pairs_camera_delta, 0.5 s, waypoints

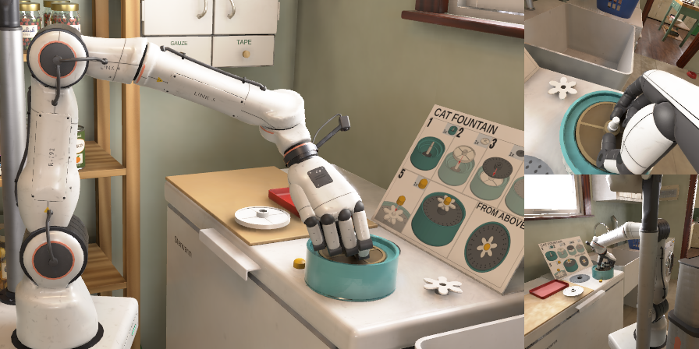R 168 148 1436, 27 89 37, 33 28 -90, 11, tips 24 41 154, 25 87 156, 9 61 103, -14 57 92, -30 56 83. Base. Camera 596, 4 -96 -28

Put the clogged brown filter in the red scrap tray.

position x=+2 y=-55 z=-12 rotation rx=+0.0 ry=+0.0 rz=-0.1 grip=-2 thumb thumb_x=+0 thumb_y=+2 thumb_z=+0 index index_x=+0 index_y=-1 index_z=+0 middle middle_x=+0 middle_y=+1 middle_z=-8 ring ring_x=+0 ring_y=+1 ring_z=-8 little little_x=+0 little_y=+2 little_z=-7
